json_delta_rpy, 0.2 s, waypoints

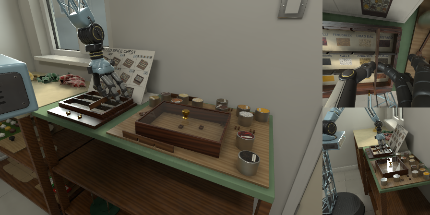R 558 294 80, 7 -11 -99, 21 -97 13, 0, tips 0 -11 174, 30 95 176, 0 10 177, -30 95 176. Base. Camera 94 -457 381, 69 60 -40, 66 -76 0

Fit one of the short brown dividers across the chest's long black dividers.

{"arm": {"position": {"x": 0.1, "y": 0.3, "z": -3.2}, "thumb": {"thumb_x": 0.0, "thumb_y": 27.4, "thumb_z": -16.0}, "index": {"index_x": 0.0, "index_y": 0.1, "index_z": -0.1}, "middle": {"middle_x": 0.0, "middle_y": -41.5, "middle_z": -27.5}, "ring": {"ring_x": 0.0, "ring_y": 0.4, "ring_z": 0.0}}}
